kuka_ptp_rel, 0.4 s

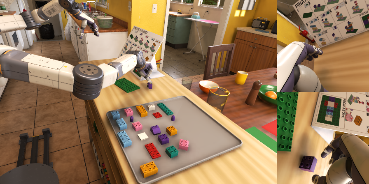R joints 70 49 -70 71 67 -41 -37, 748 -370 54, 44 -38 -81, 66 75 0, 26, tips 15 18 124, 15 75 126, 6 43 75, -10 40 66, -21 39 60. L joints 90 18 -66 88 55 -97 60, 624 32 248, 0 0 -100, -100 0 0, 96, tips 15 12 123, 21 -106 124, 4 -106 125, -13 -107 122, -28 -104 102. Torso joints 705. Camera 29 -944 495, 64 59 -50, 69 -72 4

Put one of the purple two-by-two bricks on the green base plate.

R: PTP_REL {A1 -3.76, A2 1.07, A3 -0.15, A4 0.44, A5 1.96, A6 7.74, A7 -9.37}
R: GRIP(25.4)
